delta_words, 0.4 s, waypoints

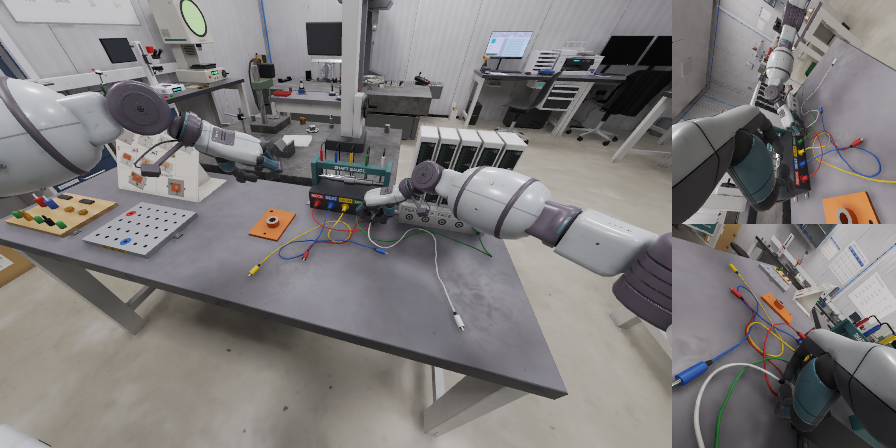R 125 509 615, -10 97 23, -95 -16 26, 0, tips 25 44 133, 27 71 135, 9 56 78. L -187 284 510, 15 86 50, -99 16 2, 9, tips 25 -37 133, 26 -79 135, 9 -55 93. Base. Camera 536, 0 65 76, 100 0 0

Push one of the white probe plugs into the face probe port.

R right 5 down 1 away 8 tipaway 0t503512495i503488493m500500500 L right 0 tipaway 0 close 1t501500501i500500500m500500499 B500500500
